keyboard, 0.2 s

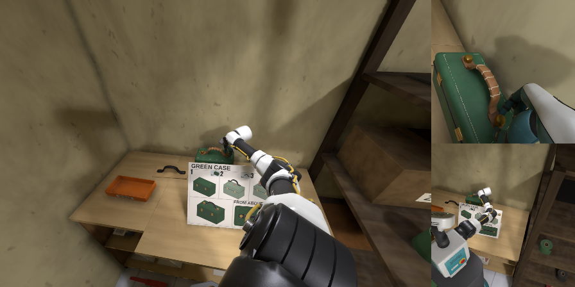R 72 623 730, 0 100 -1, -40 0 92, 12, tips 15 28 124, 16 65 126, 6 45 63, -10 42 56, -22 42 51. Base. Head -54 37. Camera 1568, 0 60 80, 100 0 0

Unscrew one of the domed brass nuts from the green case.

> s1 e15 z2 thumb 0 1 0 middle 0 0 2 ring 1 0 3 little 0 0 2
